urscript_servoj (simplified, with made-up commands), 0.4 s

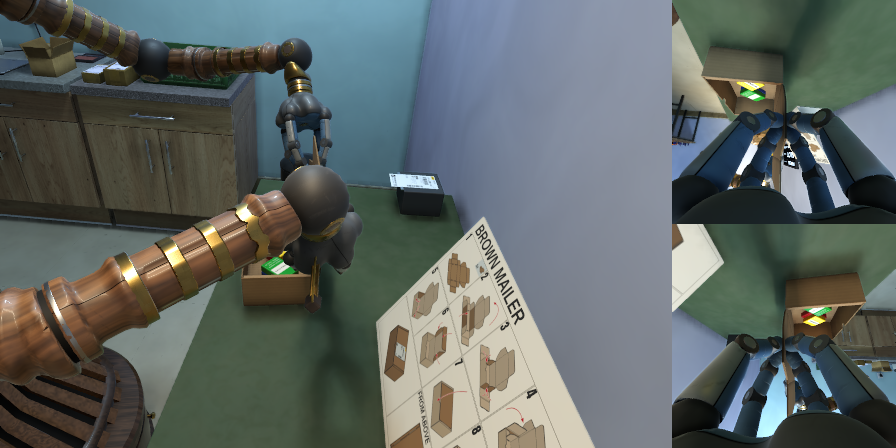R joints 54 60 -79 90 91 -71 -98, 757 -171 975, 13 66 -74, -61 64 46, 7, tips 0 -12 179, 12 1 178, 1 15 178, -11 0 179. L joints 48 56 -73 87 87 -76 -99, 765 134 975, 10 -66 -74, 64 61 -47, 8, tips 0 13 178, 11 -1 179, 1 -14 179, -11 0 178. Torso joints 385. Base. Camera 667 -807 1453, 15 82 -55, 99 -13 6
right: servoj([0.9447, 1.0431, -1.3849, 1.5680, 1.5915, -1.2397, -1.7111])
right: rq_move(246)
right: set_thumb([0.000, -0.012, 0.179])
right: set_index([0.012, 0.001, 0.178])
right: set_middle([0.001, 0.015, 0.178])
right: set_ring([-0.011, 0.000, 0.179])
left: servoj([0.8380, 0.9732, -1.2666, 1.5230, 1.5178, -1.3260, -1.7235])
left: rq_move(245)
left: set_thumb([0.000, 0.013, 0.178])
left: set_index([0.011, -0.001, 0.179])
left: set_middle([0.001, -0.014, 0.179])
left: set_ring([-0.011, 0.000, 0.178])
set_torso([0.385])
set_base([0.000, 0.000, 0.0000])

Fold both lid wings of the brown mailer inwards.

right: servoj([0.9769, 1.0308, -1.3998, 1.6243, 1.5423, -1.2064, -1.6196])
right: rq_move(255)
right: set_thumb([0.000, -0.005, 0.175])
right: set_index([0.002, -0.002, 0.173])
right: set_middle([-0.001, 0.006, 0.174])
right: set_ring([0.000, -0.001, 0.172])
left: servoj([0.8734, 0.9606, -1.2886, 1.5826, 1.4729, -1.2878, -1.6282])
left: rq_move(255)
left: set_thumb([0.000, 0.006, 0.174])
left: set_index([0.000, 0.002, 0.173])
left: set_middle([0.000, -0.003, 0.173])
left: set_ring([-0.002, -0.001, 0.173])
set_base([0.000, 0.000, -0.0001])
